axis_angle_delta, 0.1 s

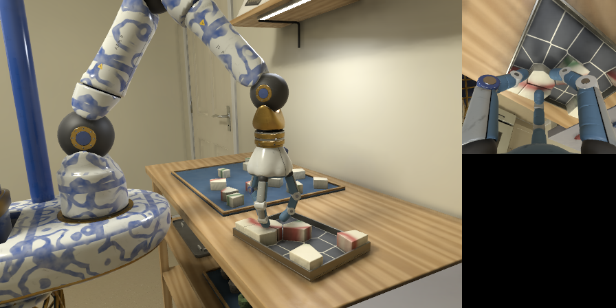R 387 -209 50, -1 1 -100, 17 -98 -1, 38, tips 0 -27 146, 24 14 147, -23 14 147. Base. Camera 61 -760 310, 40 90 -19, 91 -41 -4

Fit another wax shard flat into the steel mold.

position: 0.0 0.0 0.6; gripper: 3.9; thumb: 0.0 0.0 0.0; index: 0.0 -0.1 0.0; middle: 0.0 0.0 0.0
base: 0.0 0.0 0.0
